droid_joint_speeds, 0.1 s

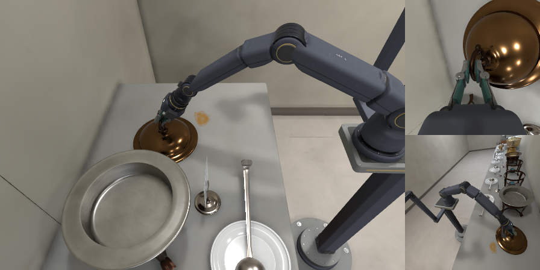R joints 13 61 -3 69 8 13 75, 767 -165 109, 58 -14 -80, -81 3 -59, 11. Camera 550 467 773, 7 -64 -76, -100 -5 -5

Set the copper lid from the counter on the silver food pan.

[0.17, -0.28, 0.22, 0.08, -0.03, 0.17, -0.23, 1.00]
